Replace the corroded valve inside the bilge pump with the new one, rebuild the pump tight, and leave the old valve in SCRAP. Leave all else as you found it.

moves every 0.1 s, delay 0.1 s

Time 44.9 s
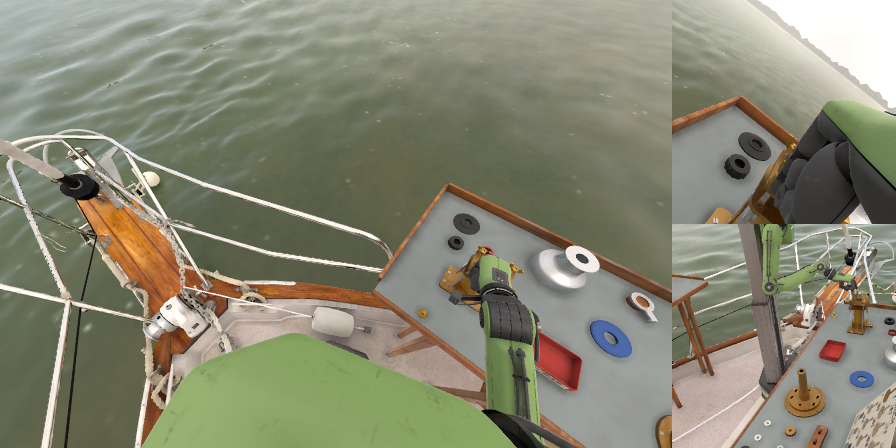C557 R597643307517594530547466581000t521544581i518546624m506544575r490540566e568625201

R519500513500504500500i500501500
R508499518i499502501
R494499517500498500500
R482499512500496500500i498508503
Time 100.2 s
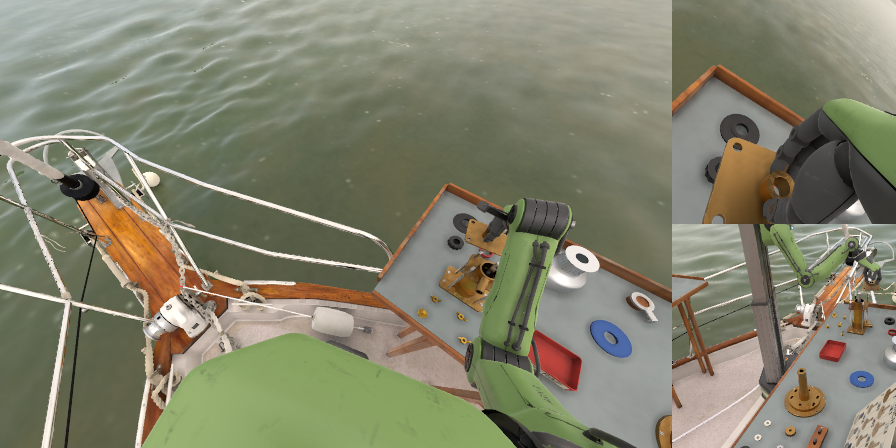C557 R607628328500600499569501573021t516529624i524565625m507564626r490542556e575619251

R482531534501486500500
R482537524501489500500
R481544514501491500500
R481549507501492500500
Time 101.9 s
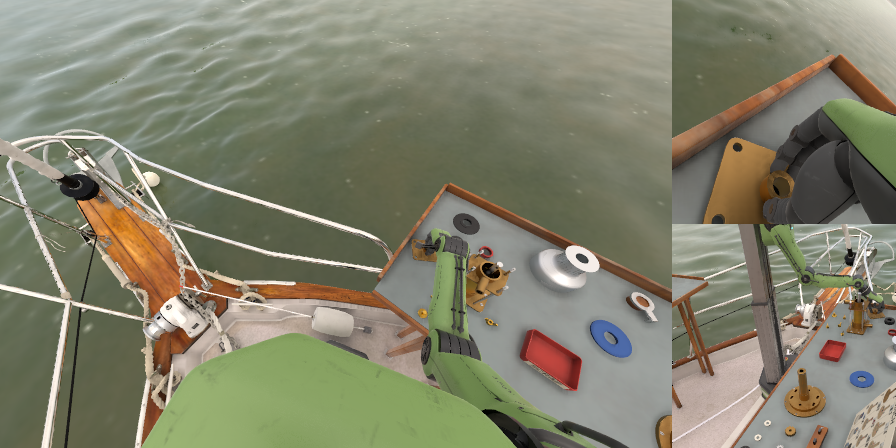C557 R588684347500600500538500592021t516528624i524564625m507564626r490542556e556624255

Rt501508498i499496499m499496498r500501500
Rt500499500i500501500m500501500r500499500
Rt500498500i500502500m500502500r500499500
Rt500497500i500503500m501503500
Rt500497500i500504500m500504500
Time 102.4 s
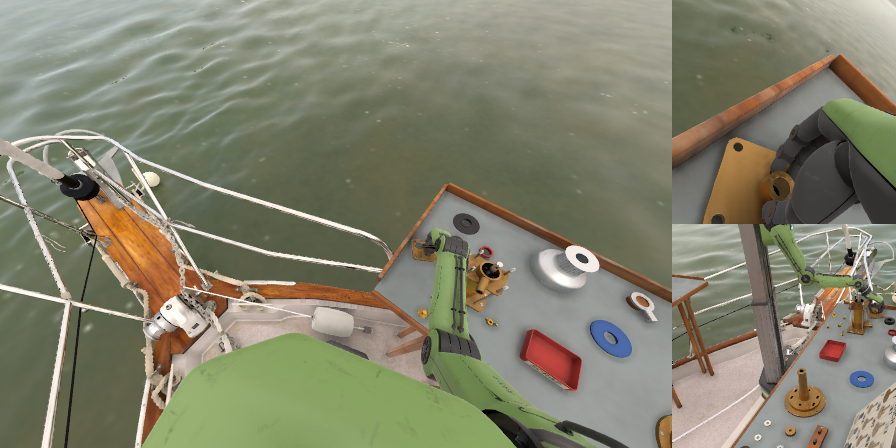C557 R588684347500600500538500592025t516526625i524566625m507566626r490542556e556624255

Rt499489500i500512500m500513500r500499504
Rr500498506
Rr500499508
Rr500499506
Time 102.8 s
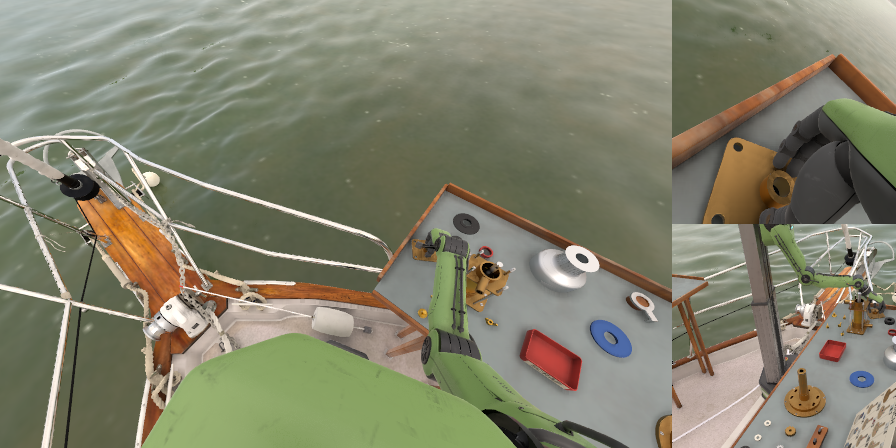C557 R588684347500600500538500592044t515518625i524576625m507577626r490541559e556624255

hold
Rr500500502
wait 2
R500499500
R500492500
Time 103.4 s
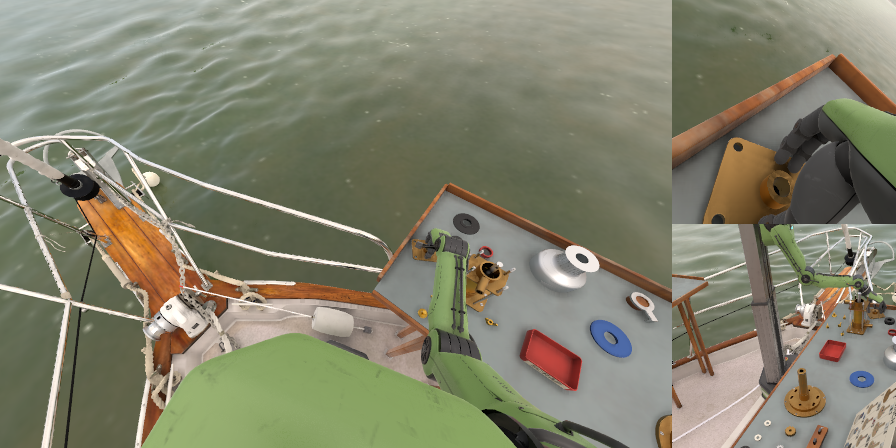C557 R588684347500600500538500592050t515514625i524579625m507579626r490540566e556624255

R500484499
R502474496501502500500
R505466492502504500500
R509460486503506500500
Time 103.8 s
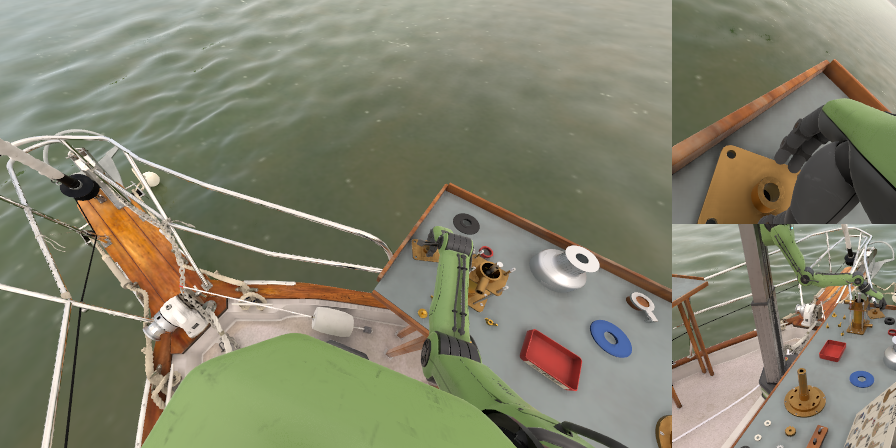C557 R588678346500600501539499592050t515514625i524579625m507579626r490540566e556624253

R512457480503507500500
R514456476503508499500
R515456476503508499500
R516457475502508498500
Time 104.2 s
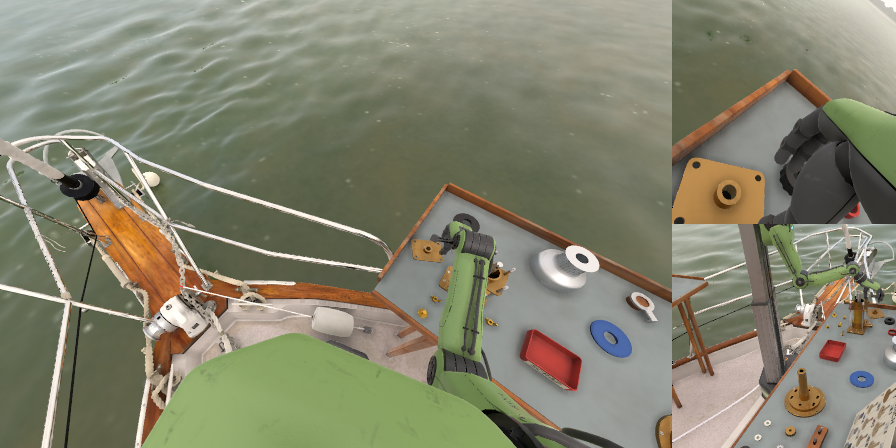C557 R593660338501600506548495587050t515514625i524579625m507579626r490540566e559627245

R516458474502508498500
R517460472503509497500
R519462469503510497500
R521469468502511496500
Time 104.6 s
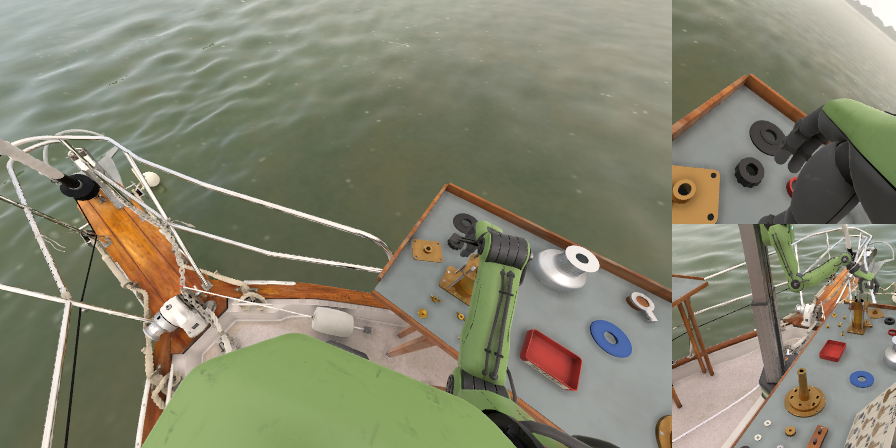C557 R600641327505599510559489580050t515514625i524579625m507579626r490540566e566626237

R522476468501511497500
R519486473500510497500
R515495479500508498500
R510507487500505500500
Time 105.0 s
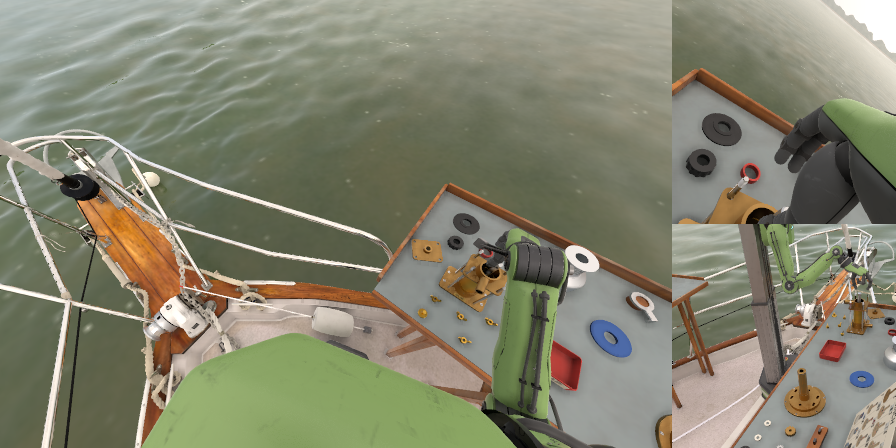C557 R608631314512599511570484570050t515514625i524579625m507579626r490540566e577624228

R505515494500503501500
R502522498500500501500
R501525500500497500500
R500522500500497500500
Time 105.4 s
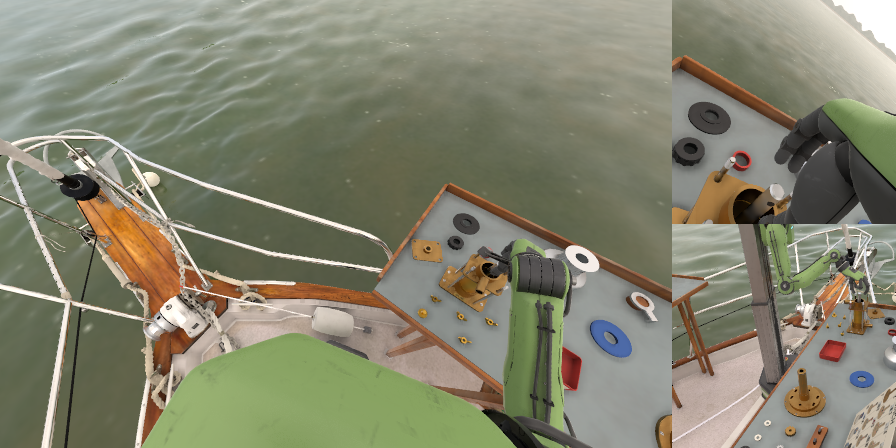C557 R611636310511599511573484566050t515514625i524579625m507579626r490540566e579623222

R499515499500498500500
R499508500
hold
hold
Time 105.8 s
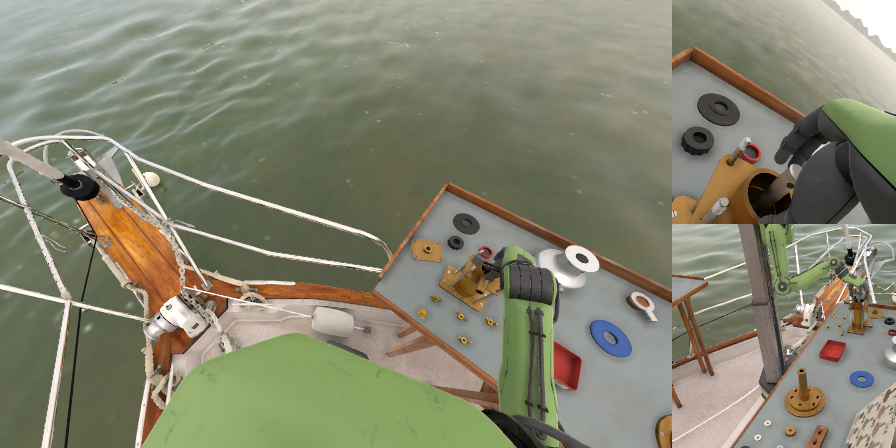C557 R611643310511599511571485569050t515514625i524579625m507579626r490540566e577624219

hold
Rt500505500i500495500m500494500
hold
Rt500505500i500495500m500494500
Rt500505500i500495500m500494500
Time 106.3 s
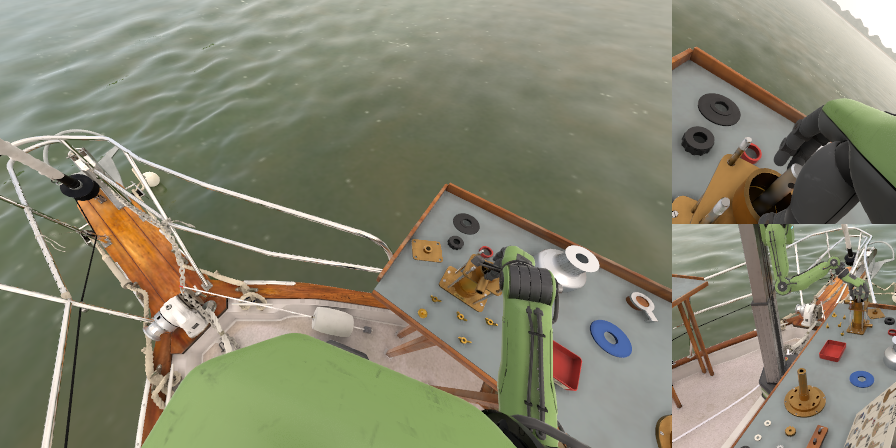C557 R611643310511599511571485569043t515517625i524575625m507575626r490540566e577624219

Rt500504500i500495500m500494500
Rt500504500i500495500m500494500
Rt500505500i500495500m500494500
Rt500505500i500495500m500494500
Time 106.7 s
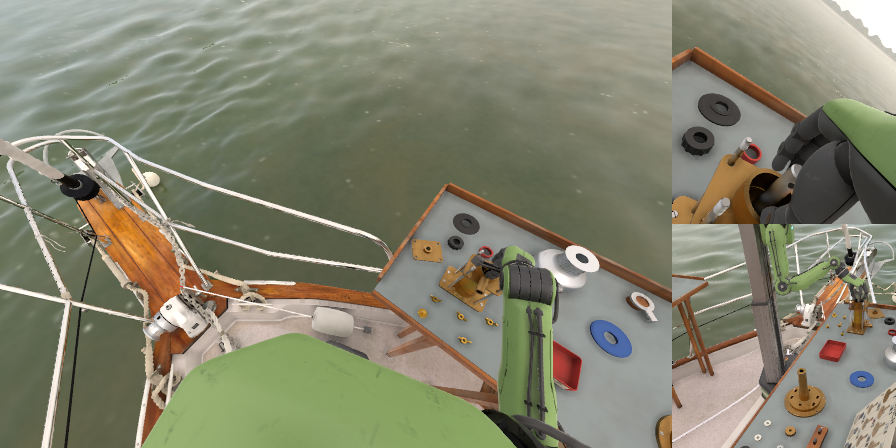C557 R611643310511599511571484569032t515522625i524570625m507568626r490540566e577624219

Rt500505500i500495500m500494500
Rt500505500i500495500m500494500
Rt500505500i500495500m500494500
Rt500505500i500495500m500494500
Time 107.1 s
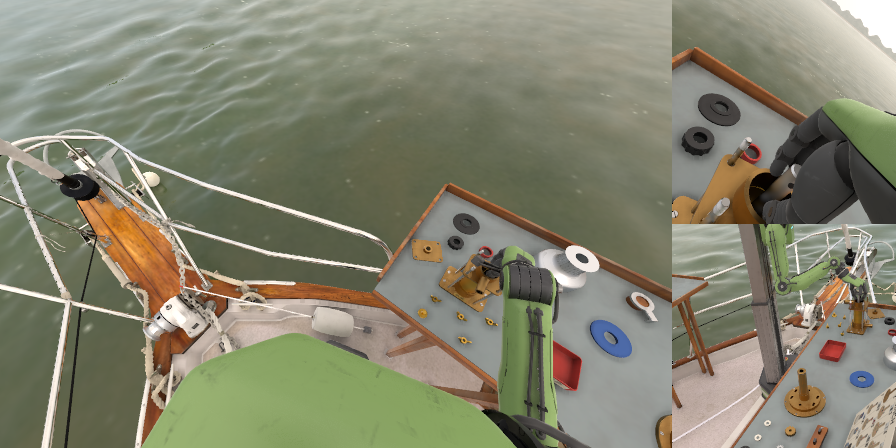C557 R611643310511599511571484569019t515528625i524564625m507561626r490540566e577624219

Rt500505500i500495500m500493499
Rt500506500i500495500m500498499
Rt500501500i499494500
R500500500t500500499i499494500
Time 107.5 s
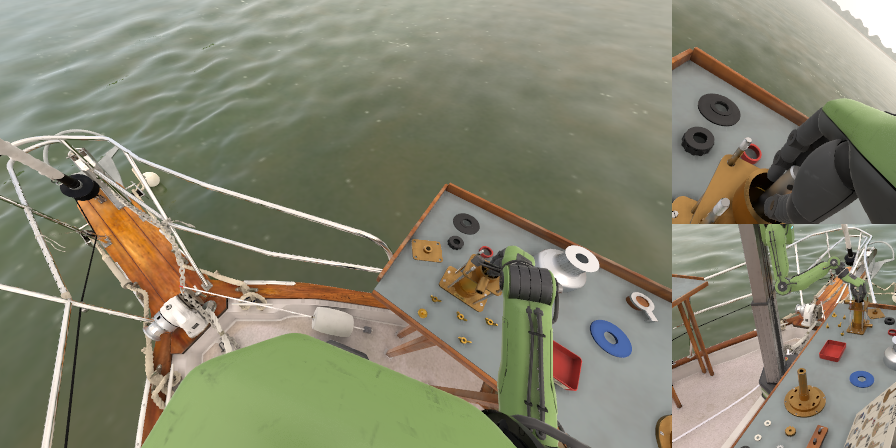C557 R611643310511599511571484569011t515532625i524558626m507557626r490540566e577624219

Rt500506498i499498499m499496498
Rt501512497i499498498m499494498r500500498
Rt501513497r500500497
Rt501511497
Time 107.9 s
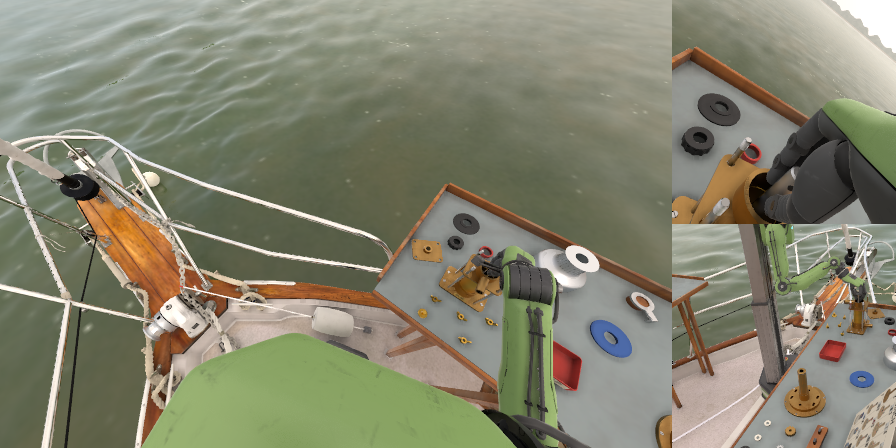C557 R611643310511599511571485569009t515532625i524556626m506557626r490540565e577624219

R500496500t500509498i499496499r500500497
R500490500500501500500i499495499r500500497
R500482500500502500500
R499474500500503500500t500510497r500500497
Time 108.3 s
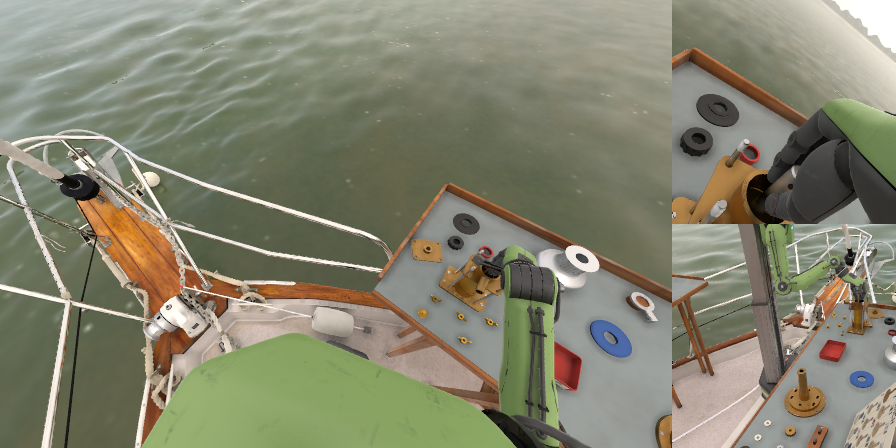C557 R611642310511599511571484568008t515533625i524557626m506557626r490540561e577624219

R499465501500504500500t500511497m500494497
R500459501500505500500t500512497i499495498m500493497r500501497
R500456500500506500500t501512496
R500456500500505500500
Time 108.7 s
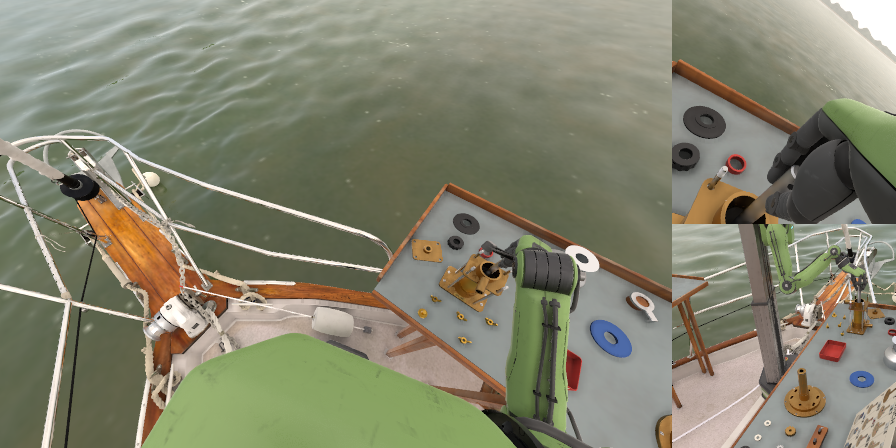C557 R611630310512599510574484565008t515533625i524556626m506557626r490540559e581622226

R501461499500505500500r500501499
R503470497500505500500
R508479493500507500500
R516487486500510499500t500512497r499501499
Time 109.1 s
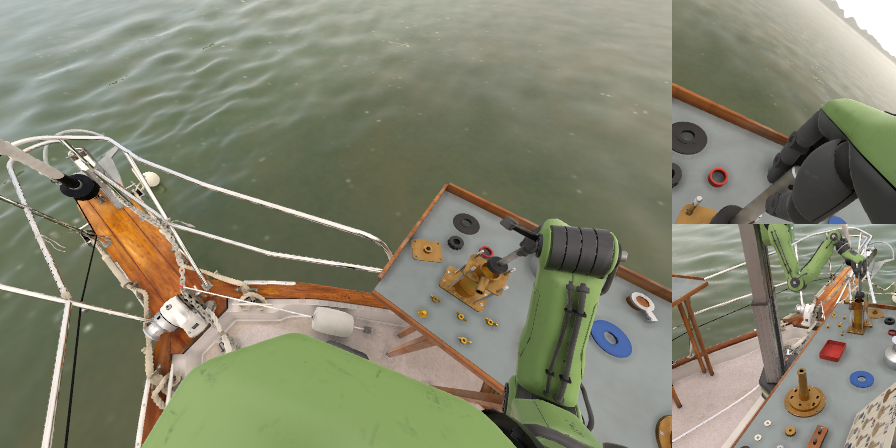C557 R612612310513599510580484558008t515533625i524556626m507557626r490542557e586618236

R523495480499511497500
R528505476498512497500
R527517477498512498500
R523528480499510499500
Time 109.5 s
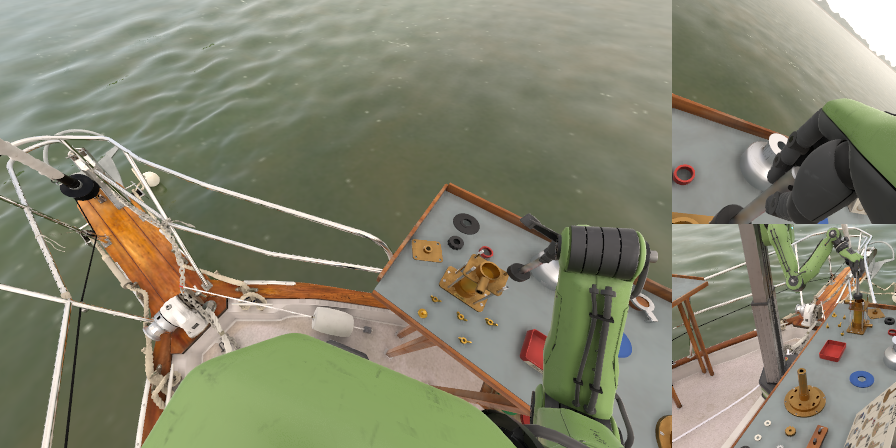C557 R621610302517598506588482545008t515533625i524556625m507557626r489543556e594613231

R519538483500507500500
R516546485501505501500
R514550485
R513551485501499501500
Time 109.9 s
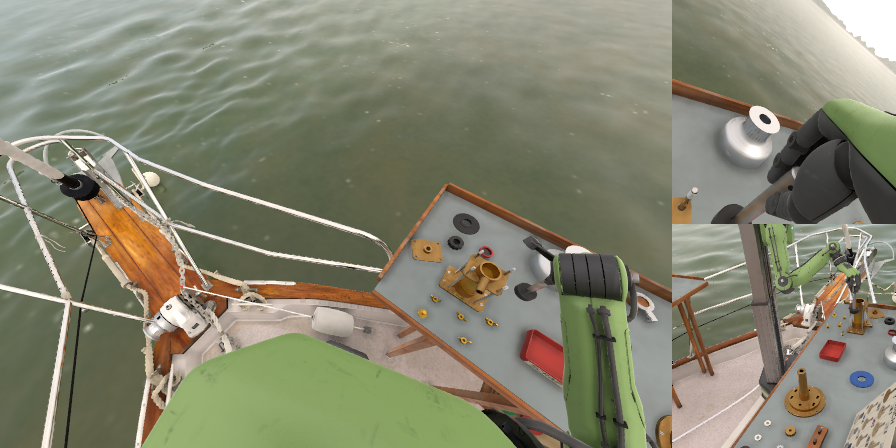C557 R629622295518598503592482535008t515533625i524556625m507557626r489543556e596612216

R511549486500497501500
R509548487500495501500
R507542490501494501500
R504533494501494501500
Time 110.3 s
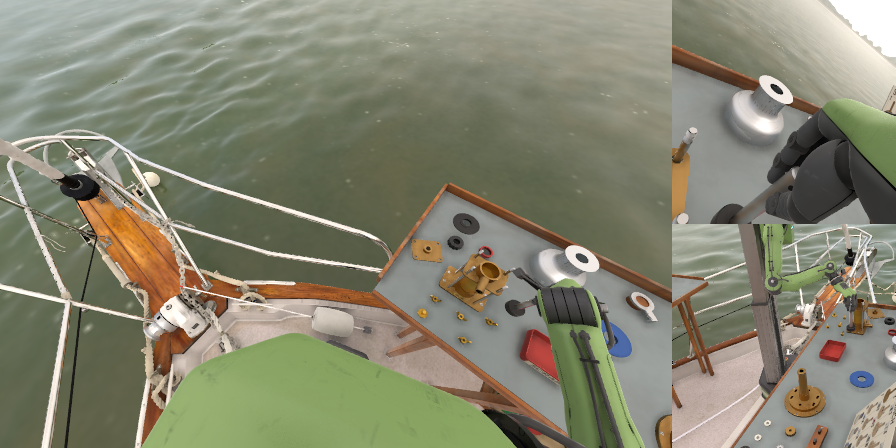C557 R634647289515599504591484538008t515533625i524556625m507557626r489543556e594611203

R501524498501494501500
R500516500501495500500
R499509500500497500500
hold
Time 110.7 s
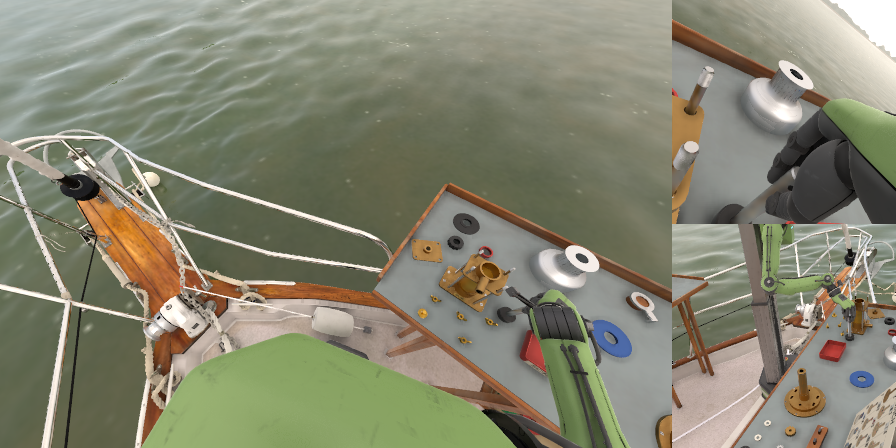C557 R636658287514599507588484545008t515533625i524556625m507557626r489543556e591611199

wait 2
Rt500509498i499496499m499495498
Rt500503499i500499499m500498499
Rt500499500i500501500m500501500
Rt500498500i500502500m500502500
Rt500497500i500503500m500503500
Rt500496500i500504500m500504500
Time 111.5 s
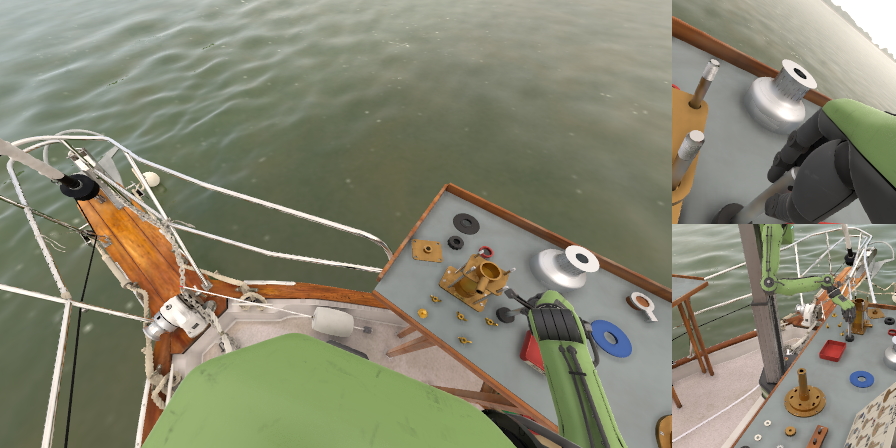C557 R636659287514599507588485546011t515531625i524558626m506558626r489543556e591612199

Rt500490499i500512500m500513499r500498504
Rt500484499i500519500m500519499r500499505
Rt500478499i500524500m500524499r500500506
Rt500480500i500522500m500521500r501499506
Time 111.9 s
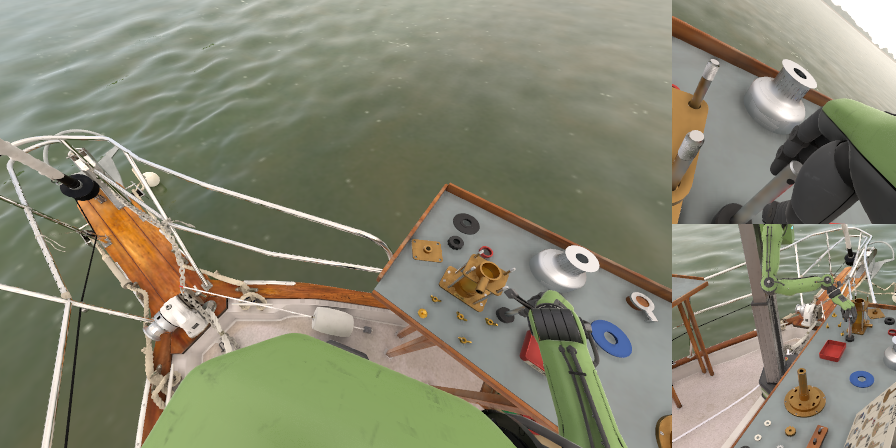C557 R636659287514599507588485546032t515522625i524569626m506570626r489541559e591612199

hold
Rr501498504
hold
Rr500500501
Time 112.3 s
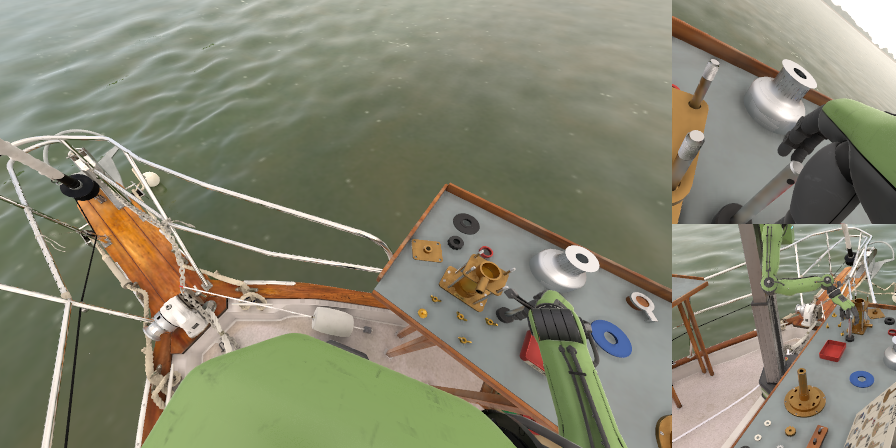C557 R636659287514599507588485546073t515503625i524591626m506591626r490540565e591612199

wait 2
R500498500
R500492500500502500500
R500484500500505500500
R500475501500509500500
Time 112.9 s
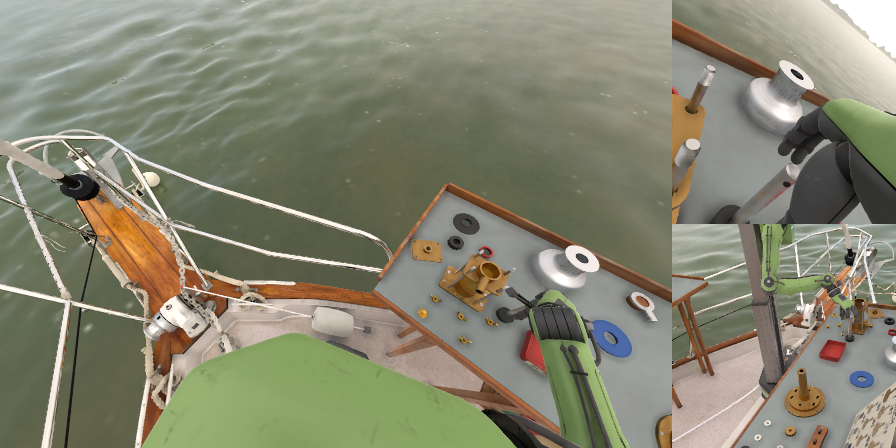C557 R636657287514599507589484544073t515502625i524591626m506591626r490540566e591611199

R499470502500510500500
R494472504498503499500
R487476506495495498500
R475476511494490498500
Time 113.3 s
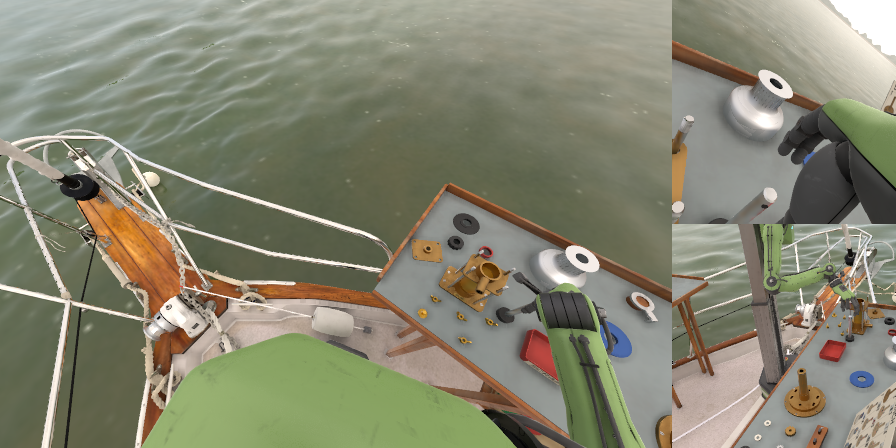C557 R634645288516599504592484537073t515502625i524591626m506591626r490540566e594610202

R464476516494487500500
R457480520495485502500
R455487520495484503500
R459498519495484504500
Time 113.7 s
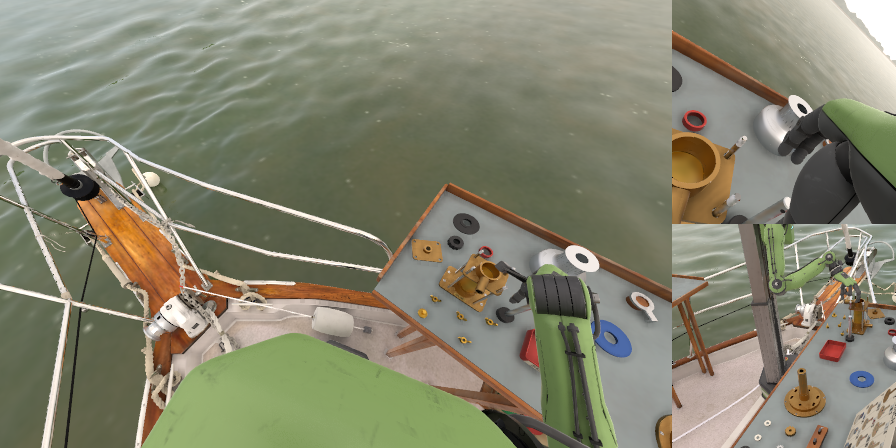C557 R619636295515599499582488555073t515502625i524591626m506591626r490540566e589616210

R466507517496485504500
R475513513496488504500
R482517509495490503500
R490521506496492502500
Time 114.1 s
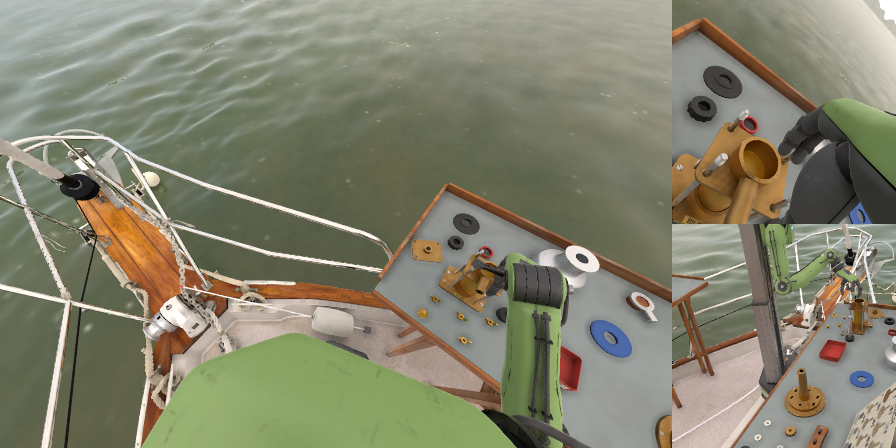C557 R606639301510599495570497571073t515502625i524591626m506591626r490540566e578623219

R495523503498494501500
R498521500499496500500
R499516499
R500509500500499500500
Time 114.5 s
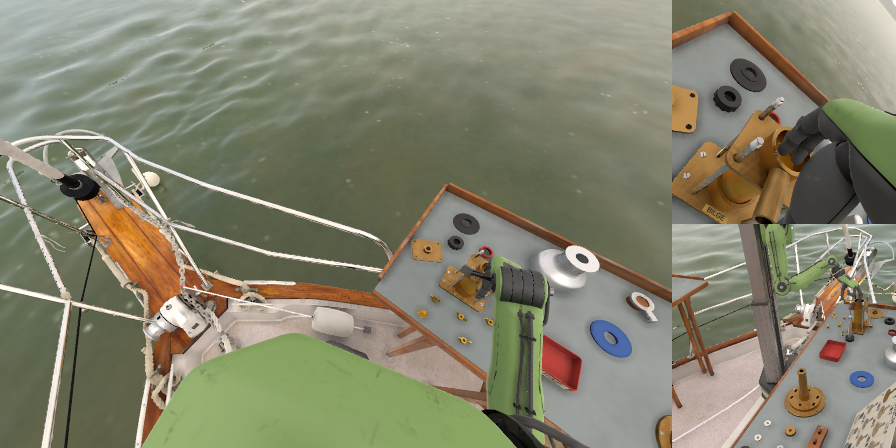C557 R604648301510599492564500577073t515502625i524591626m506591626r490540566e572626218

hold
hold
hold
Rt500504500i500496500m500495500
hold
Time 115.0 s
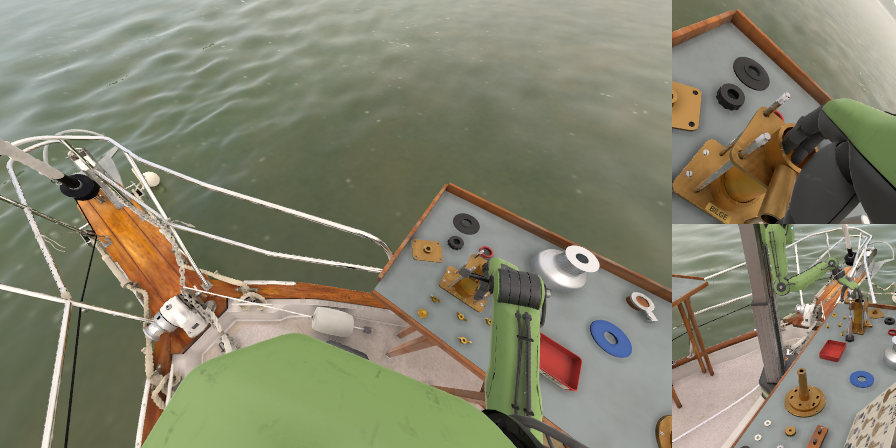C557 R604650302510599492563500577073t515502625i524591626m506591626r490540566e572626217

Rt500504500m500495500
Rt500504500i500496500m500495500
Rt500504500i500496500m500495500
Rt500504500i500496500m500495500
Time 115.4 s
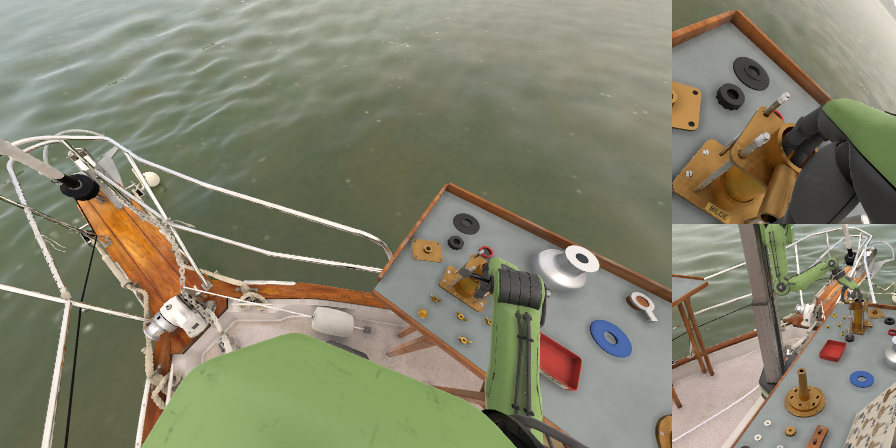C557 R604650302510599492563500577064t515507625i524586626m506585626r490540566e572626217

Rt500504500i500496500m500495500
Rt500504500i500495500m500495500
Rt500504500i500495500m500494500
Rt500504500i500495500m500498500
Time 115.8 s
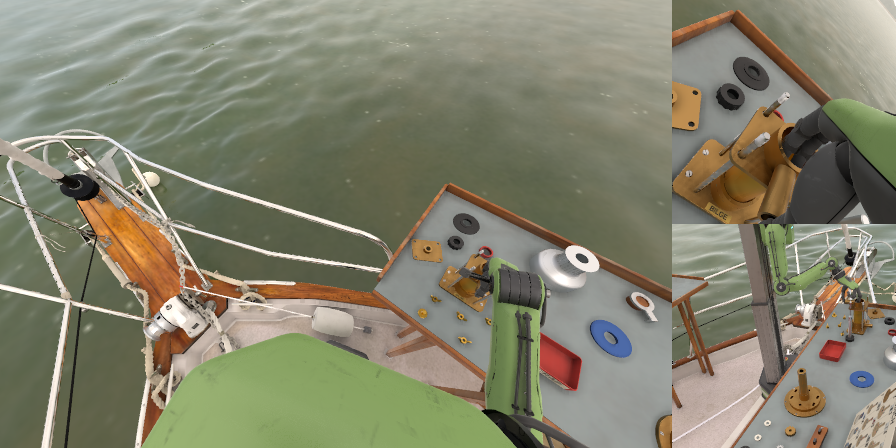C557 R604650302510599492563500577053t515511625i524581626m506579626r490540566e572626217

Rt500504500i500495500m500500499
Rt500499500i500498500
Rt501510499i499495499m500493498r500500499
Rt502522496i499489498m499487497r500500497
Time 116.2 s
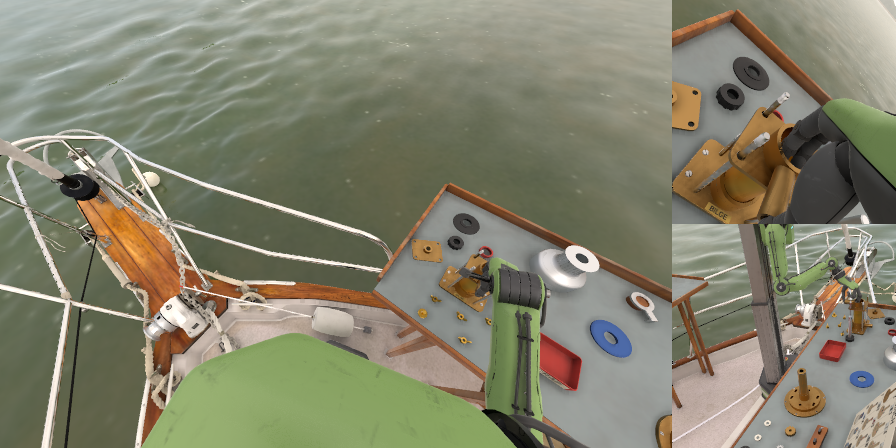C557 R604650302510599492563500577050t515512625i524577626m506578625r490540566e572626218

Rt502532493i499485497m499484496
Rr500500497
Rt502532492i499485497m499484496r500500497
hold
R500496500r500500497
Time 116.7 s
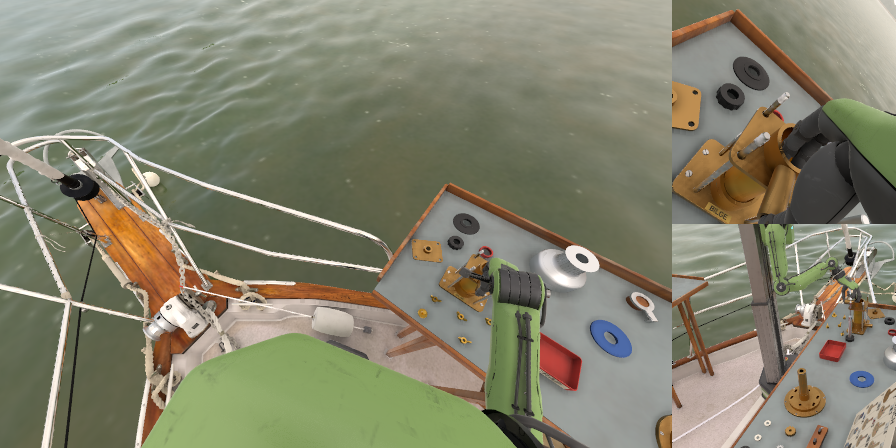C557 R604650302510599492563500577046t515515624i523576625m506575625r490540562e572626217

R500490500500500499500
R499484501t502531492r500501497
R499478501500500498500
R498473501
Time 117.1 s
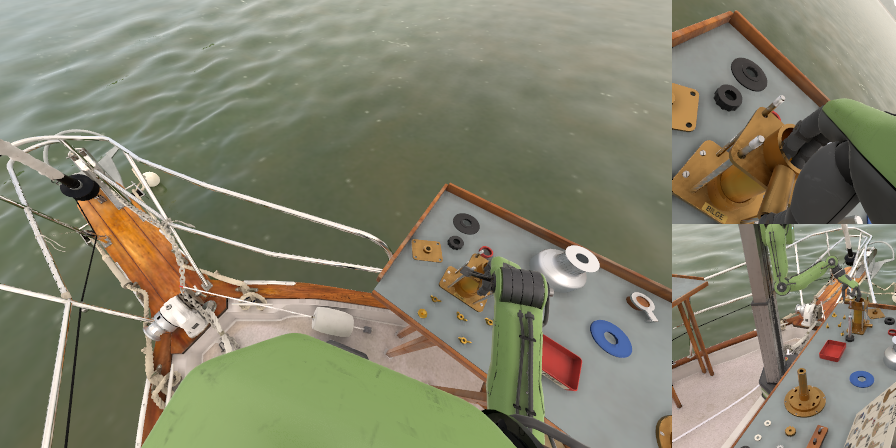C557 R604647301510599491564500577045t515516624i523576625m506576626r490541559e572626218

R498472500500500498500t502530493i499484497r500501498
R499472500500500498500
R498469501501501498500m499482494
R496472501501500498500
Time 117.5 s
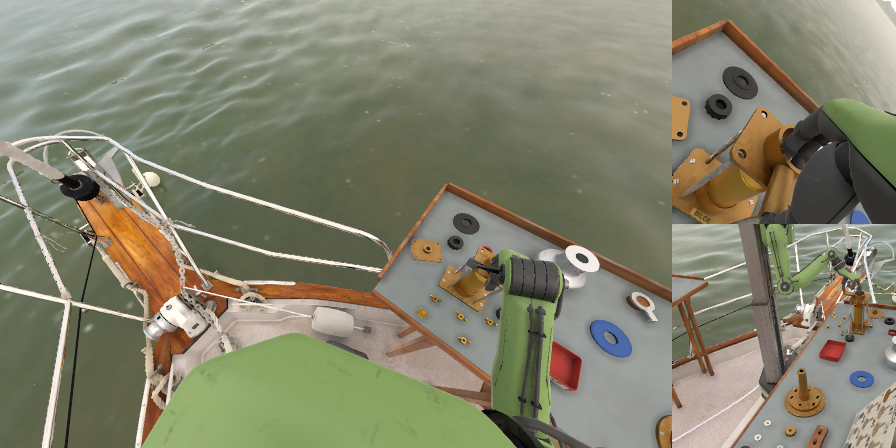C557 R603637301512599491564499577045t514516624i523576626m506576626r490542556e575625223

R493480502500496498500
R488489503500492498500
R482494505500490499500
R474498507501488500500
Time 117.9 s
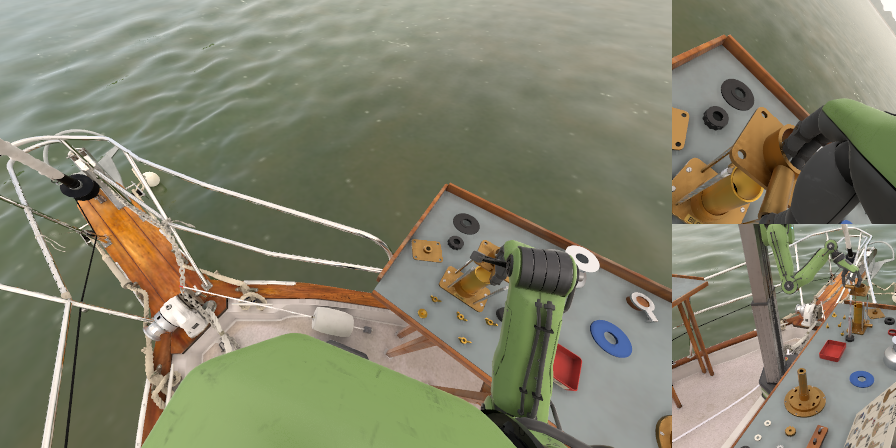C557 R601628303515598491559498580045t514516624i523576626m506576626r490542556e575624228

R466502510501485501500
R461507510501483502500
R460511510502483502500
R464518509502485501500
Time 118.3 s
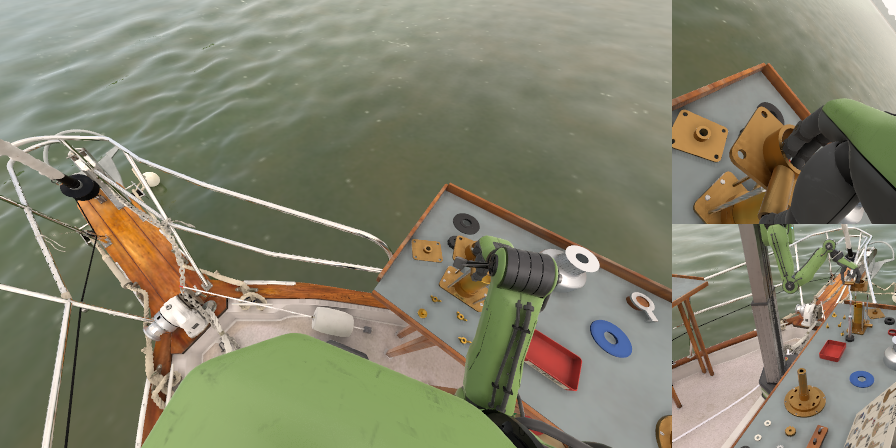C557 R588630306515599495541499591045t514516624i523576626m506576626r490542556e563628231

R472526507501488501500
R480536504500491501500
R486545503500494501500
R491551502500496501500
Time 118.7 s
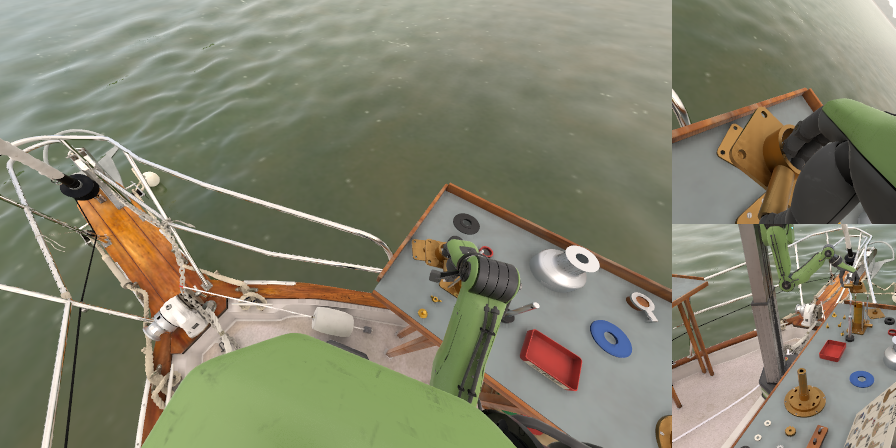C557 R576642310514599498523499597045t514516624i523576626m507576626r490542556e548631227

R493553501
R495552500500499500500
R496550500500499500500
R497543500
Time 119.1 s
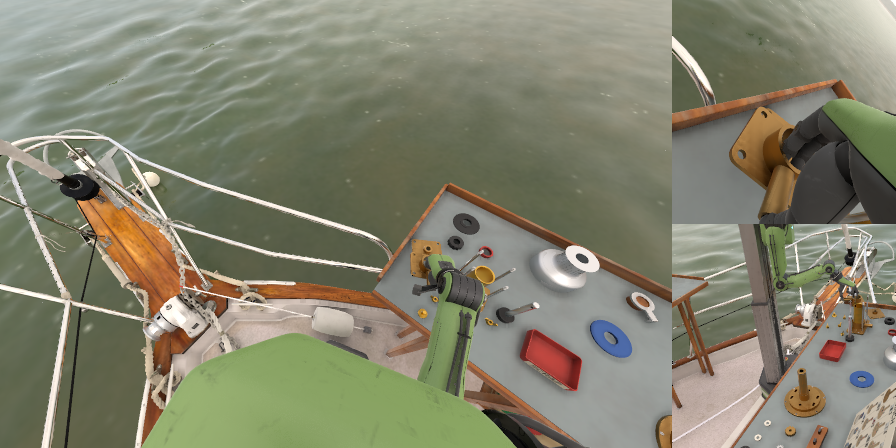C557 R573665310512599497519500598045t514515624i523576626m507576626r490542556e542631220

R497535499
R498524500
R499515500
R500507500
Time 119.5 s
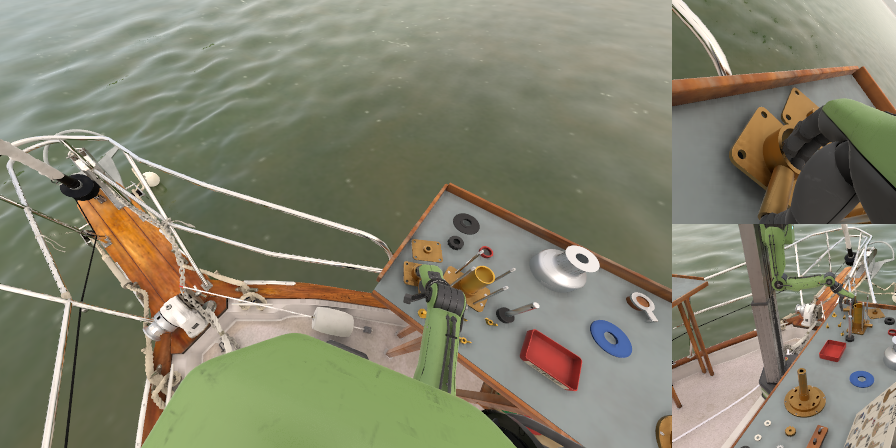C557 R572681310512599497519501598045t514515624i523576626m507576626r490542556e540631218

hold
hold
R499500500
hold
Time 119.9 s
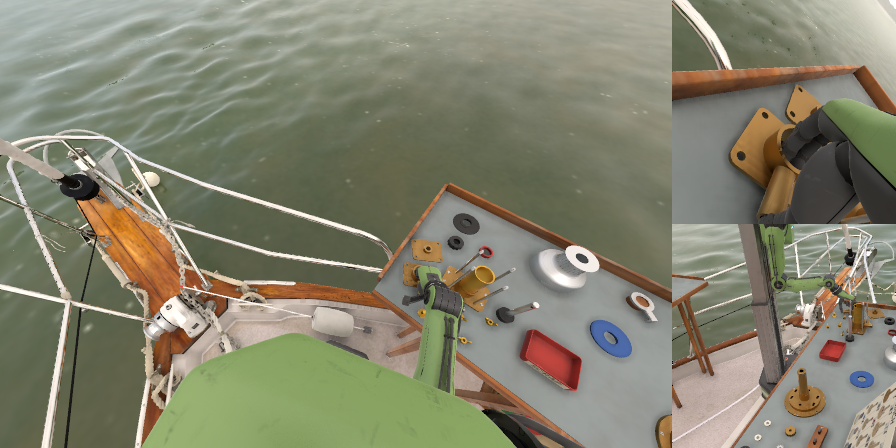C557 R572683310513599498519499598045t515515625i523575626m506575625r490542556e540631218

R499501500t501516498i500493499m499492498
Rt499500500i500500501m500500501
Rt500499500i500502500m500502500
Rt500498500i500503500m500503500
Rt500497499i500504499m500504499
R500500500t500494500i500508500m500508500r500499502
